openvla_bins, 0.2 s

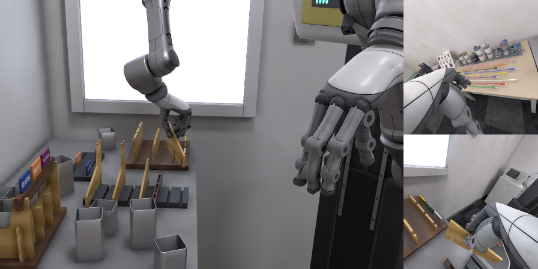R -85 -3 1247, -10 87 49, 94 -7 33, 1, tips 17 40 134, 26 57 135, 7 58 135, -11 46 61. L 165 37 506, -3 95 31, 75 -18 63, 104, tips 9 10 133, 25 -112 135, 6 -113 135, -11 -113 131. Base. Camera 560, 4 -95 -31

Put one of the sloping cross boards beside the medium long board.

118 116 149 130 100 118 0 128 128 128 128 128 128 128 128 128 128 128 128 128 128 128 128 128 128 255 128 128 128 128 128 128 128 128 128 128 128 128 128 128 128
